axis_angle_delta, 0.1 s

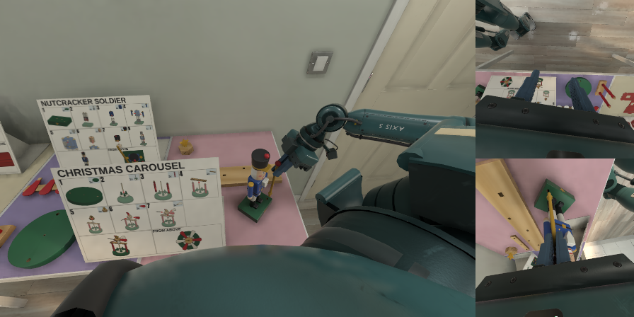R 315 -334 187, 22 45 -86, -90 44 1, 7. L 285 338 378, 1 -1 -100, 64 76 0, 55. Base. Head -34 47. Camera 96 -44 606, 57 -38 -73, -56 -83 0

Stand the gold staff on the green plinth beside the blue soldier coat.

right position: 0.1 0.2 -0.5; rotation: -0.83 -0.56 -0.01 0.6; gripper: 0.0
left position: 0.0 0.0 0.0
base: 0.0 0.0 0.0
head: 0.1 0.0
